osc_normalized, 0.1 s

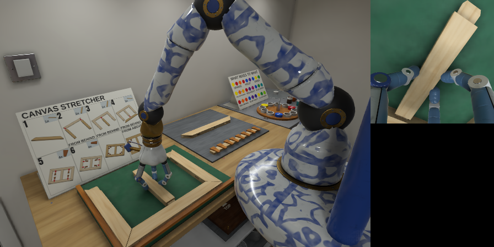R 435 246 835, 1 4 -100, -1 -100 -4, 33, tips 0 -31 147, 17 14 144, -16 14 144. Base. Camera -91 556 1325, 69 -59 -42, -66 -75 -2

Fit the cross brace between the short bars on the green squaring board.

[-0.019, -0.002, 0.002, 0.000, 0.000, 0.000, 0.74, 0.000, 0.000, 0.000, 0.000, 0.000, 0.000, 0.000, 0.000, 0.000, 0.000, 0.000, 0.000]
